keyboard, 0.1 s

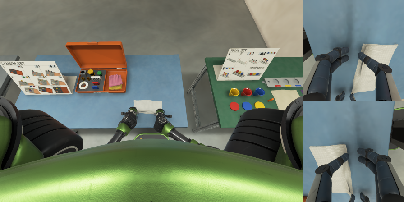R 63 925 226, 1 99 15, -6 15 -99, 20, tips 0 -19 146, 12 18 147, -12 18 147. L -134 926 240, 1 99 15, 3 -15 99, 20, tips 0 19 145, 12 -18 147, -12 -18 146. Base. Head 0 69. Camera 953, 0 93 36, 100 0 0

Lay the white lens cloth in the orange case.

R> r3 s3 z2 L> r2 s3 k1
